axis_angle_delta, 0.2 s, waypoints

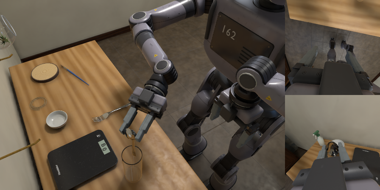R 590 81 269, 83 49 -27, 50 -87 -2, 38. L 344 194 249, 0 0 -100, 0 -100 0, 94. Camera 727 379 787, -33 -58 -75, -86 50 0

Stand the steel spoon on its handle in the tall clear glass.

right position: 0.0 0.0 -4.4; gripper: 2.8
left position: 0.0 0.0 0.0
